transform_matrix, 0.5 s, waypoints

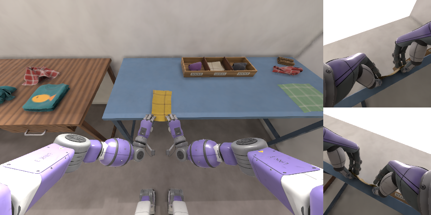R 463 -38 7, 83 30 -47, 47 8 88, 9, tips 15 36 124, 21 59 125, 4 60 125, -13 57 122. L 462 49 8, 83 -31 -47, -47 8 -88, 5, tips 15 -37 124, 21 -57 125, 4 -58 125, -12 -58 122. Base. Head 0 54. Camera 122 0 600, 59 0 -81, 0 -100 0
right matrix: -0.305 0.467 0.830 0.463 0.949 0.080 0.304 -0.038 0.076 0.881 -0.467 0.007; gripper: 0.009; thumb: 0.015 0.036 0.124; index: 0.021 0.059 0.125; middle: 0.004 0.060 0.125; ring: -0.013 0.057 0.122
left matrix: -0.312 -0.466 0.828 0.462 -0.947 0.080 -0.312 0.049 0.079 -0.881 -0.466 0.008; gripper: 0.005; thumb: 0.015 -0.037 0.124; index: 0.021 -0.057 0.125; middle: 0.004 -0.058 0.125; ring: -0.012 -0.058 0.122
base: 0.000 0.000 0.000
head: -0.001 0.943

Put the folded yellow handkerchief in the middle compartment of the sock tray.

right matrix: -0.304 0.471 0.828 0.462 0.950 0.080 0.303 -0.038 0.076 0.878 -0.472 0.009; gripper: 0.000; thumb: 0.015 0.044 0.125; index: 0.021 0.049 0.125; middle: 0.004 0.049 0.126; ring: -0.013 0.047 0.122
left matrix: -0.312 -0.470 0.826 0.461 -0.947 0.082 -0.311 0.049 0.079 -0.879 -0.470 0.010; gripper: 0.000; thumb: 0.017 -0.057 0.116; index: 0.020 -0.045 0.121; middle: 0.004 -0.053 0.123; ring: -0.012 -0.052 0.122
head: -0.002 0.942
